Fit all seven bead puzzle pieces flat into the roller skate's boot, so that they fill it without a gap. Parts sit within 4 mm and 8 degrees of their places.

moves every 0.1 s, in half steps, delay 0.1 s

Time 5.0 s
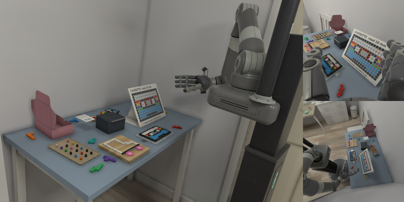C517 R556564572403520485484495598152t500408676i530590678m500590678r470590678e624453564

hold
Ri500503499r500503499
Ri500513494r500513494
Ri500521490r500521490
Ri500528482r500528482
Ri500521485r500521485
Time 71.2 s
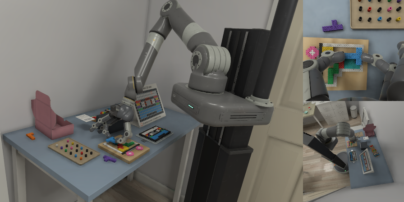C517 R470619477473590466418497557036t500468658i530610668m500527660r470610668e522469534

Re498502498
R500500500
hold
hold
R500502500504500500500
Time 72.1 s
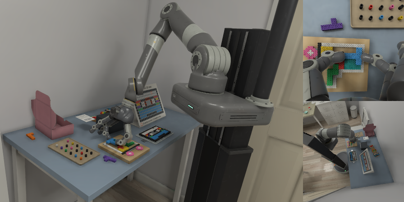C517 R470621477473591468418495556036t500468658i530610668m500527660r470610668e523472536

R500504500
R504502500
R504502500
hold
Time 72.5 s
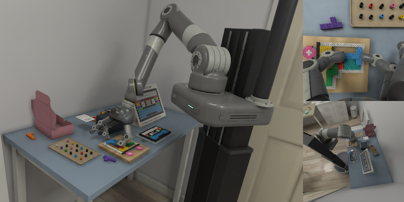C517 R470622477472591468418495556036t500468658i530610668m500527660r470610668e523473536

R500502500
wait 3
Rt500501499m500498499
Rt500501500m500499500
Rt500498500m500502500
Rt500497500m500503500
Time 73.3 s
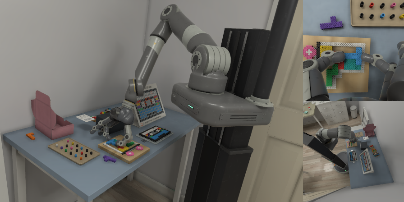C517 R470622477472591468418495556036t500468658i530610668m500527660r470610668e523474537

hold
Rt500499500i500507495m500503500r500507495
Ri500510493r500511492
Ri500510493r500512491
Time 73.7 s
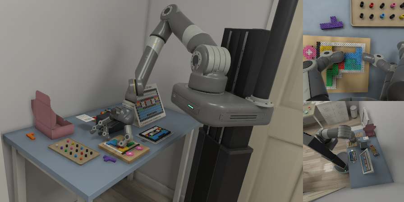C517 R470622478472591468418495556041t500466658i530611667m500530661r470611668e523474537

Ri500507495r500508493
Ri500506496r500505496
hold
Ri500503498
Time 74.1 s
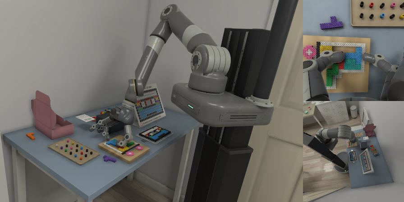C517 R470622478472591468418495556042t500466658i530622659m500531661r470623658e523474537

hold
R500494500
R500484500
R501476492499510494500i500501499
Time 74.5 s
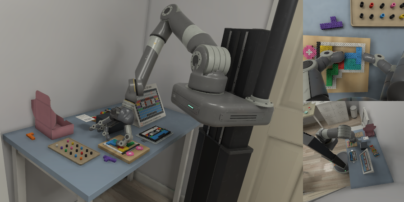C517 R470621478472591468418495556042t500466658i530623658m500531661r470624657e523472536

R500474480501528486500r500500499e486472477
R499478468500544480500t500509500m500491499
R502482460500558476500t500513500m500487499
R502484460502566474500
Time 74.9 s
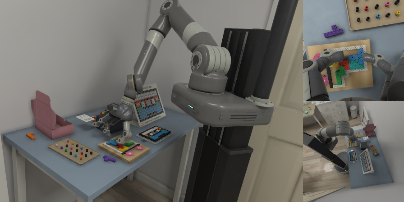C517 R471616474475593473430502572040t500467658i530623659m500530661r470622660e521468532

R500486462502570474500t500499499m500499499r500504496
R499488466504570476500t500499499i500499501m500499499r500502498e453496470
R499490472504570478500t500499500i500502498m500498500r500505495e453494466
R498492476504572482500t500503501m500496501e452492462
